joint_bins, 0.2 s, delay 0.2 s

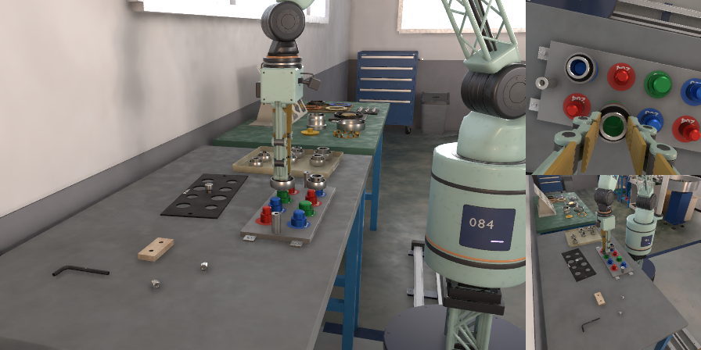R joints 58 26 126 0 28 27, 339 -499 899, 0 0 -100, 100 9 0, 39. Torso joints 37. Base. Camera 1432 -188 1218, -91 -30 -29, -31 95 -1

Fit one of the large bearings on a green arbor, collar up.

128 130 129 128 125 128 1 128 128 128 128
